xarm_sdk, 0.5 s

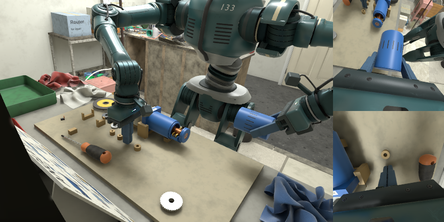R 491 -16 32, 0 0 -100, 99 11 0, 1. L 311 301 135, 0 -71 -71, -100 -1 0, 61. Base. Camera 875 405 438, -71 -52 -47, -62 78 7
right.set_servo_cartesian([491.2, -16.1, 32.4, -179.9, -0.2, 96.4])
right.set_gripper_position(8)
left.set_servo_cartesian([310.6, 301.1, 134.6, 179.6, -44.9, -89.1])
left.set_gripper_position(473)
base.move(0.0, 0.0, 0.0)

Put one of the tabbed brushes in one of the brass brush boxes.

right.set_servo_cartesian([491.9, -16.0, 32.5, -179.9, -0.2, 96.5])
right.set_gripper_position(100)
left.set_servo_cartesian([310.6, 301.2, 135.0, 179.6, -44.9, -89.1])
left.set_gripper_position(397)
base.move(-0.2, -0.2, 0.0)
